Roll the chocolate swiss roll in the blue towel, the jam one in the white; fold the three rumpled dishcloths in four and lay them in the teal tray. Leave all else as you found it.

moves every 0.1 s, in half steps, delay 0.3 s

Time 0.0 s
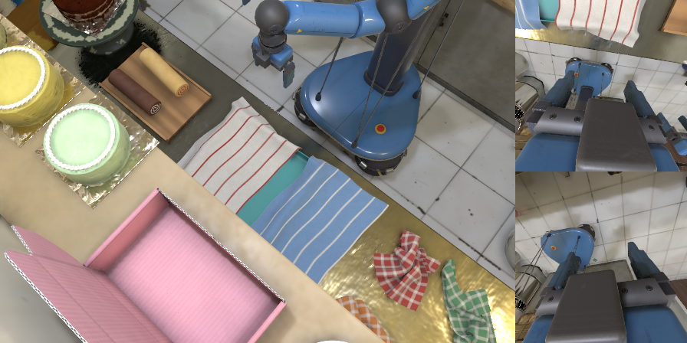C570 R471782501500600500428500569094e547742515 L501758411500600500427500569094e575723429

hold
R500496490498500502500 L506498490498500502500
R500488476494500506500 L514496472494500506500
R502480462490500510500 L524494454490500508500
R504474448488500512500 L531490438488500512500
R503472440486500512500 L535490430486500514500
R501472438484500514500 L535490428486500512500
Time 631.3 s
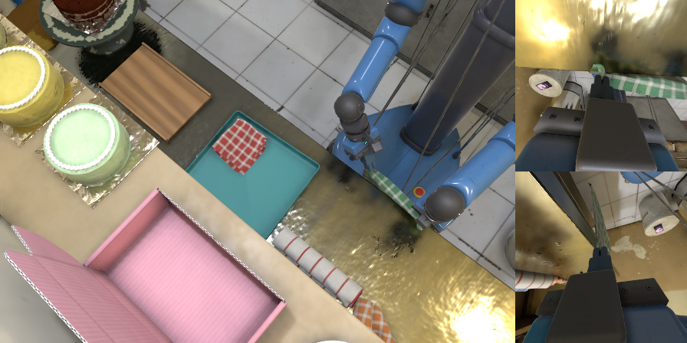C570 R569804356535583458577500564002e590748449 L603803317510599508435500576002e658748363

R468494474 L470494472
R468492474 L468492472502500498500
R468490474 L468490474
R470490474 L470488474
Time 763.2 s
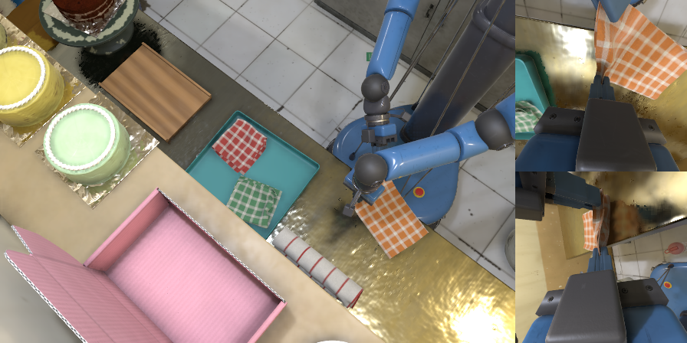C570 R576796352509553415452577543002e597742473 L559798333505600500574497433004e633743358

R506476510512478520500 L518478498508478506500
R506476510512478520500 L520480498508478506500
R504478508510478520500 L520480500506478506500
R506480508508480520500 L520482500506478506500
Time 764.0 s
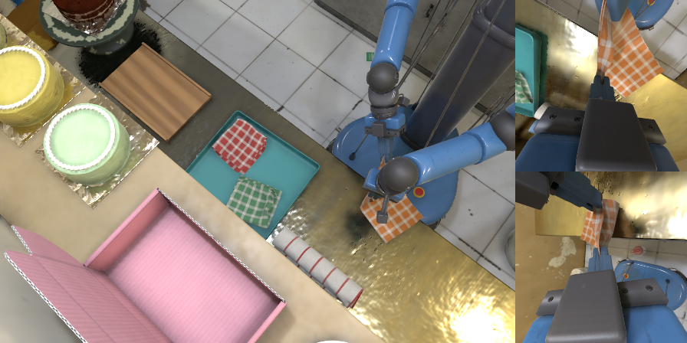C570 R578785356512570430420549535002e596743473 L568788333494599510591509460004e643746358

R506480510506478522500 L524482504504478508500
R506480510506478522500 L524482504502478508500
R506480510504478522500 L526484504502478508500
R506482510504478520500 L526486504502478510500
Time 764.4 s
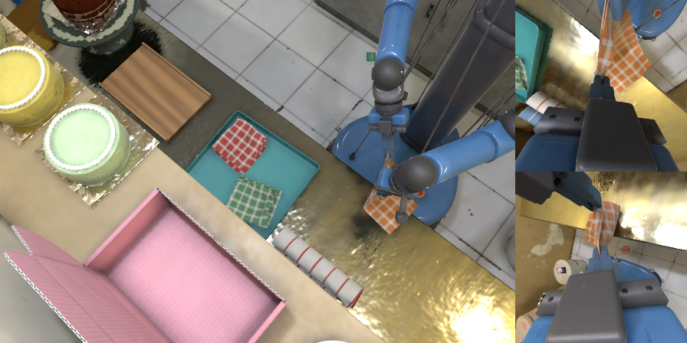C570 R579781357512576436409534524002e594743472 L573784333487598512596516475004e649747360

R506484510504478520500 L524486506502478510500
R506484510502476520500 L524486506502478508500
R504484508500476518500 L524488506502478506500
R504488508502476516500 L526492508500476506500
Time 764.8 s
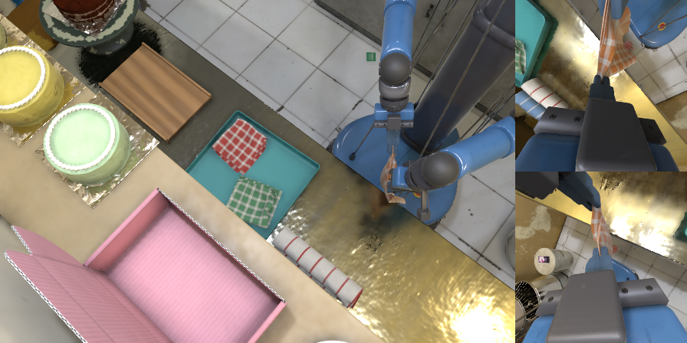C570 R580777360510580441402518509002e592744471 L578780334478597512597523492004e657748364

R504490508500476514500 L526494510500476504500
R504492508500474512500 L524496510502476502500
R502496506498474510500 L522498510502476500500
R500498504498474508500 L520500512500474500500
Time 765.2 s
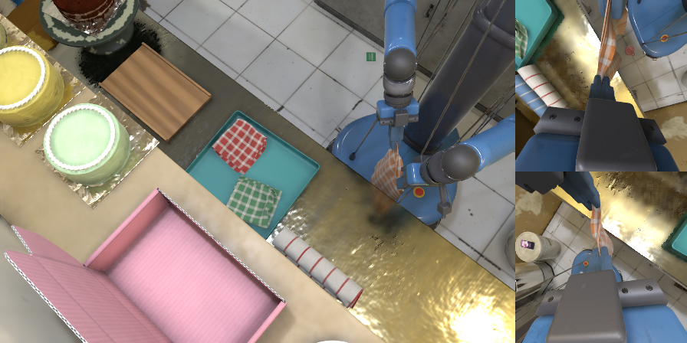C570 R581774361509582444401504491002e591744470 L584777336471595509596528509004e665749369

R500500504496472508500 L522502514502472500500
R500502504496470508500 L524502514502472500500
R500504506496468510500 L524504516502470498500
R502504506494466510500 L526508518504468498500
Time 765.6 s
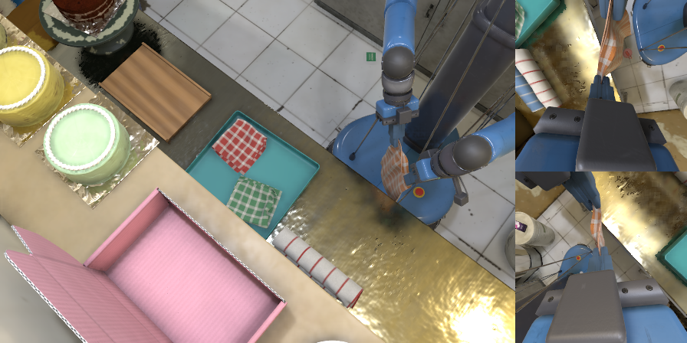C570 R582773363513583445404496471002e592744470 L589776338469595504592529527004e672748373

R500508504494468508500 L526508518504468498500
R500510504496470508500 L524510518504470498500
R500510502498472508500 L520512516502472498500
R500514502502474506500 L518514514502474498500
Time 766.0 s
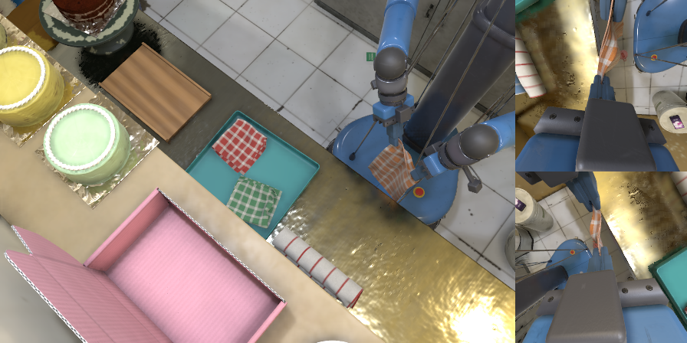C570 R582774364520582446415488449002e594744469 L594777342469595499584527548004e680747376

R500516502504478504500 L514518512504478498500
R498522502506484502500 L510522510506480496500
R498534500508488498500 L508534508508484492500
R500542500508490494500 L506544506512490490500
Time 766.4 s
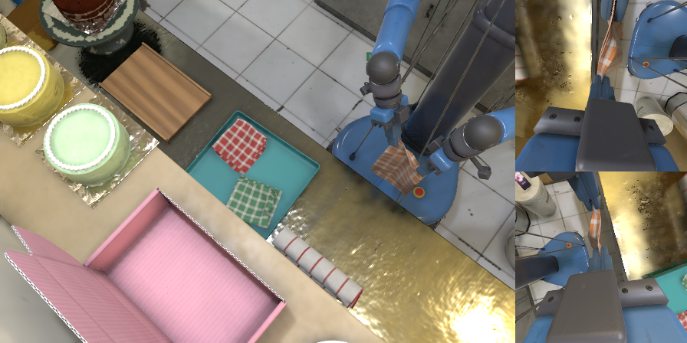C570 R582776364527583450428483433002e595745466 L599780346471596495572525565004e687745377

R500538500508492492500 L504540504512494490500
R498530500506496494500 L502530502508496492500
R498516500 L502516500
hold
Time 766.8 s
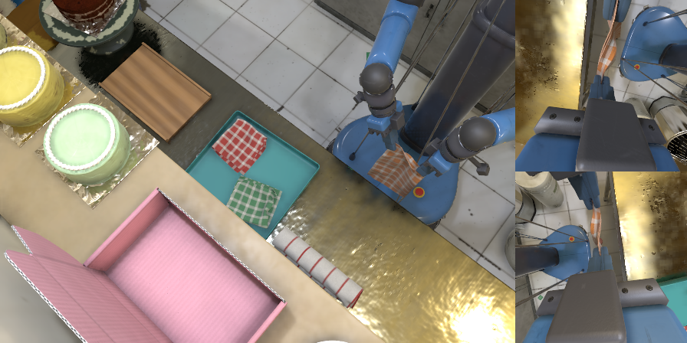C570 R582784364533584458435488425002e594746461 L601787347477597498565517574004e688745377

L502498502500498500500
hold
hold
L500500498
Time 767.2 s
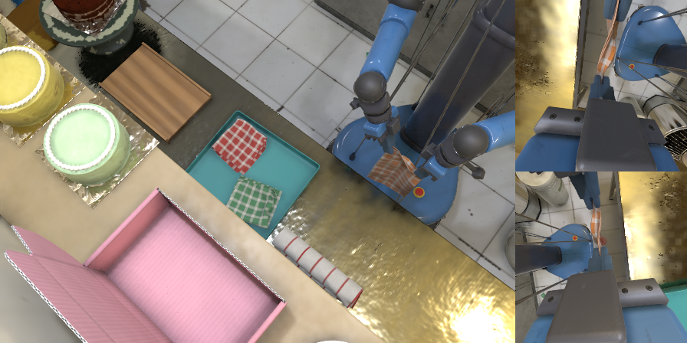C570 R582788364536585461436492423002e593747459 L601791348480598501564512576004e686745377

hold
hold
L502500500500500500500
hold
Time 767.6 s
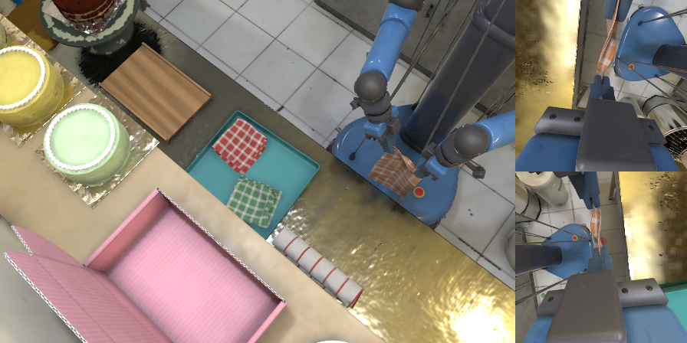C570 R582788364536585461436491423002e593747459 L601791348480598501564512576004e686745377

L500500500 B500495500
B500484500
B500471500
B500461501
B500455501
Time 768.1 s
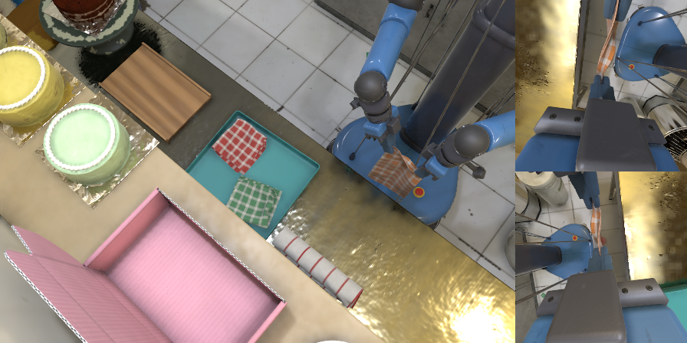C570 R582788364536585461436491423002e593747460 L601791348480598501564512576004e686745377

B500453500
B500455500
B500461500
B500471500
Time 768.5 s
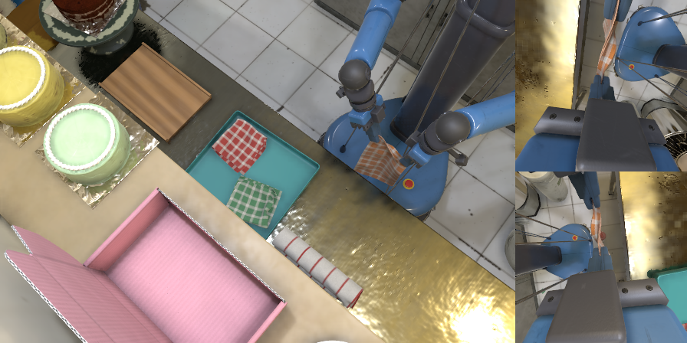C570 R570788375536585461437491423002e582747471 L590791359480598501564512576004e675745388

B500483500
B501493501
B505490501
B513478500
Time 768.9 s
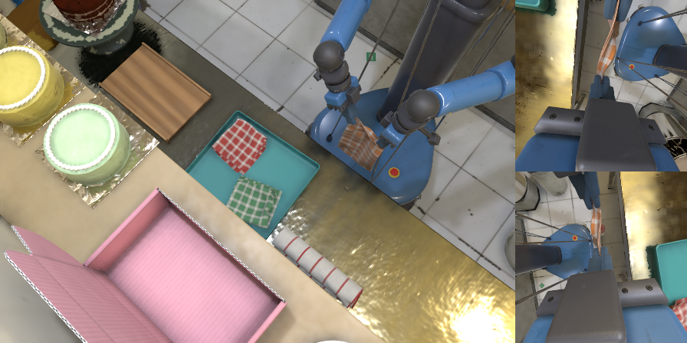C570 R557788388536584460436491423002e569747483 L576791372480598501564512576004e662745400

B520464500
B525455500
B526451500
B525454500
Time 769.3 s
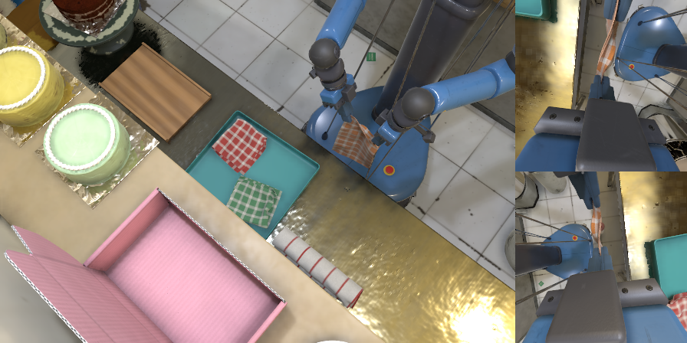C570 R553787389535585461437491423002e563747485 L573791373479598501563513576004e656745403

R504498500 B520463501
B513476501
B505491500
hold
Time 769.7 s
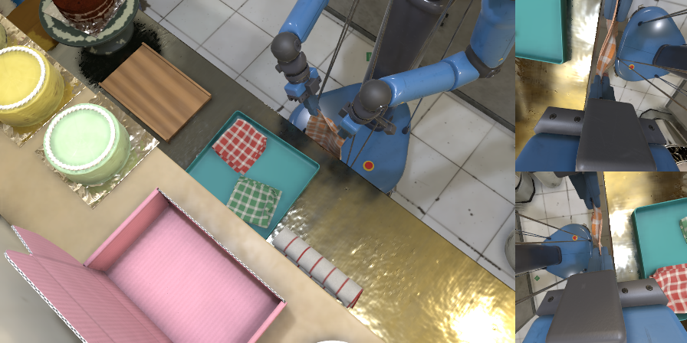C570 R528788396537584460437492423002e541747491 L547791380481598501564512576004e634745408

hold
hold
hold
hold
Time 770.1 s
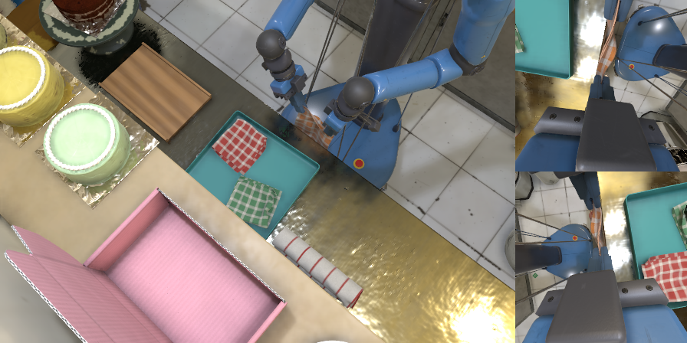C570 R522788397536584461437492423002e533747493 L541791381480598501563512576004e627745410

hold
hold
hold
hold
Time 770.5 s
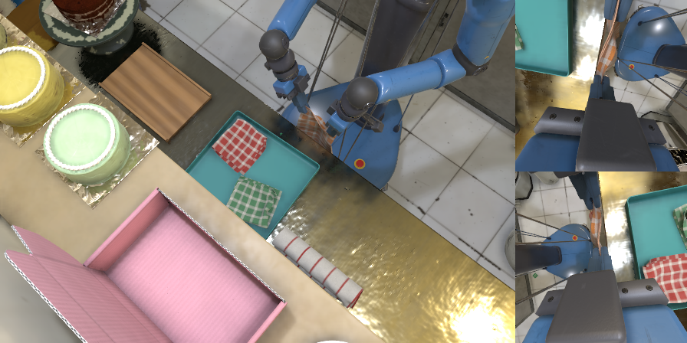C570 R523788397536585461437491423002e534747493 L542791381480598501563512576004e627745410

hold
hold
hold
hold
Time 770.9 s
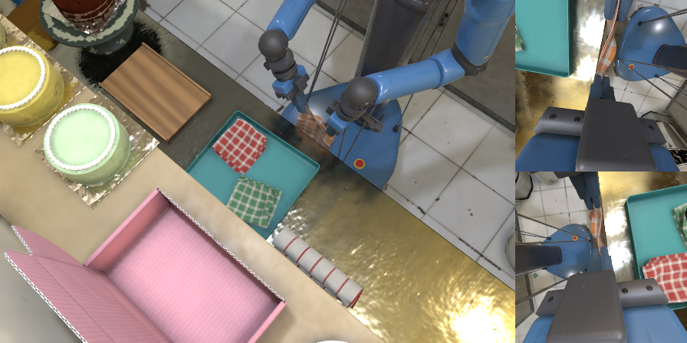C570 R523788397536585461437491423002e534747493 L542791381480598501563512576004e627745410

hold
hold
hold
hold
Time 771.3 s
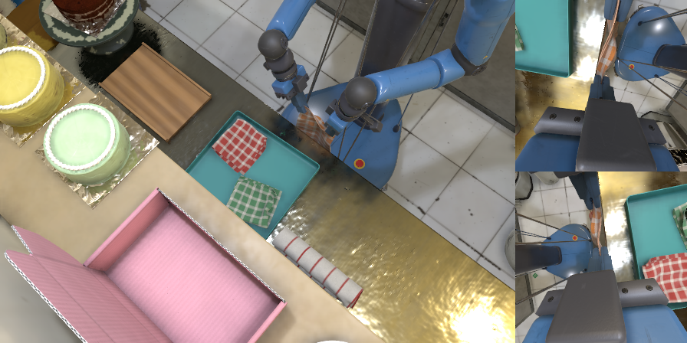C570 R522788397536585461437491423002e534747493 L542791381480598501563512576004e627745410

hold
hold
hold
hold
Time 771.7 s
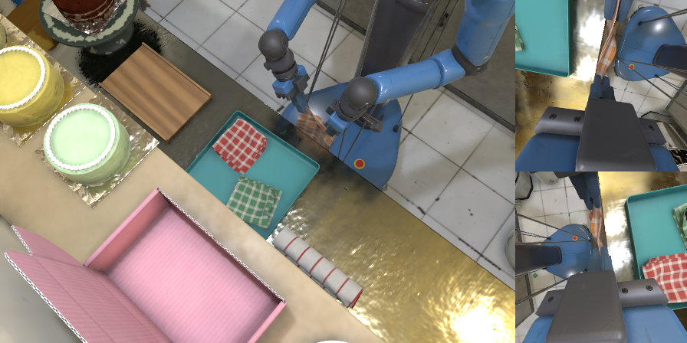C570 R522788397536585461437491423002e534747493 L542791381480598501563512576004e627745410

hold
hold
hold
hold
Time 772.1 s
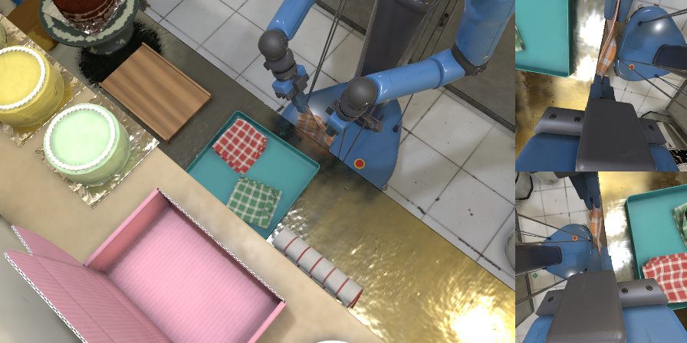C570 R522788397536585461437491423002e534747493 L542791381480598501563512576004e627745410

R496508496 L496508496
R492518492500498500500 L492518492502498498500
R486528486500496500500 L488528488504496498500
R480530480 L484530484504496498500
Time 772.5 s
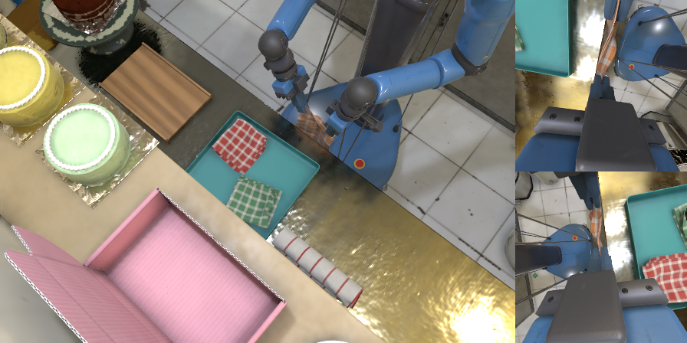C570 R522788397536585461437491423002e534747493 L542791381480598501563512576004e627745410

R478528478500498500500 L480526482
R478520478500498500500 L480520480500498498500
R478512476 L480512476
R478506474 L478506474
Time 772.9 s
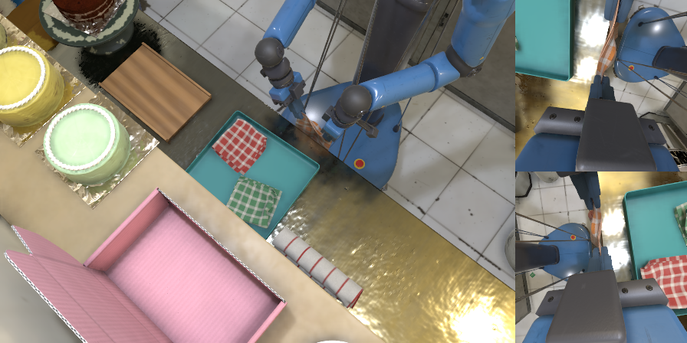C570 R520793394537585461438491422002e532747489 L539797379481598503562510578004e623746410

R478504472 L476504470
R476504470 L474502466
R474504466498500502500 L474500466
R474502466 L476500466498500502500
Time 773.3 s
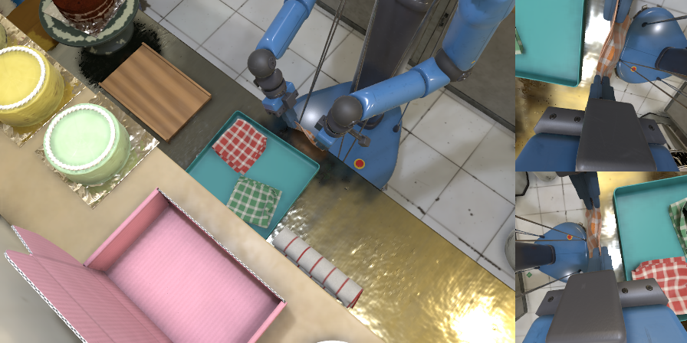C570 R515797389537584462439492421002e529748482 L534800374482598503562509578004e617747407

R476500468 L476500464
R476500468498500502500 L474500464
R476498468 L474500466498498500500
R474498468498500502500 L474498468496498502500
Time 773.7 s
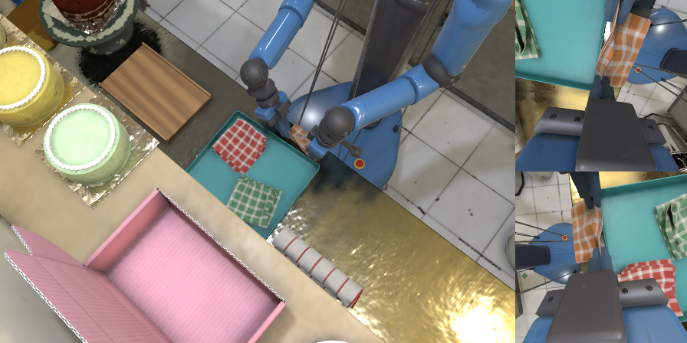C570 R509798382537584461439490422002e526749475 L529800366481598503562510578004e609748404

R474496468 L474496466
R476496468498500502500 L476496466498500502500
R476496468496500504500 L476496468496500502500
R476494468 L474494468496500502500
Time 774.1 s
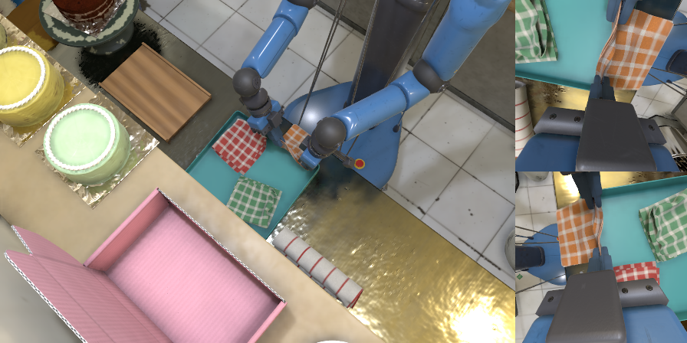C570 R504798375536584460439489422002e522748468 L523800359480598501561512578004e602749400

R476492468496500502500 L476494468496500504500
R476492468496500504500 L476492466496498504500
R476492470496500504500 L474490468496498504500
R474488468494498504500 L474488468494500502500
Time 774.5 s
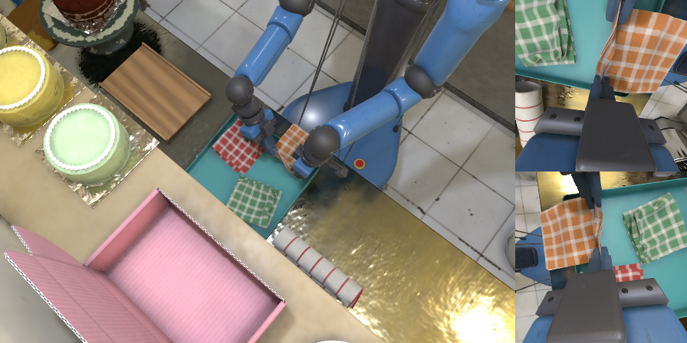C570 R498797367534584458439486422002e518747461 L517800351479598499561514578004e596748396

R474486468494500504500 L476486468494500504500
R476484468496500504500 L476484468496500504500
R476482470496500504500 L476484468496500504500
R476482470494500504500 L478484470494498504500
